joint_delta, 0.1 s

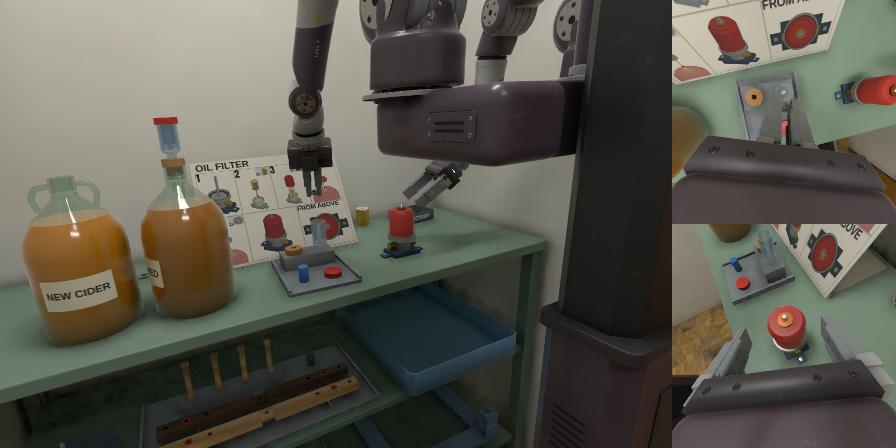R joints 10 28 77 68 -87 -50 -171, 404 -77 152, 26 73 -63, 94 -33 0, 94. L joints 6 -5 89 69 66 13 87, 447 184 202, 38 -17 -91, -41 -91 0, 12. Torso joints 847. Base. Camera -354 499 361, 87 -40 -28, -43 -90 -6

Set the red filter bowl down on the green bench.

R490523499480512501498500 L500501499500500500500496 B500500500
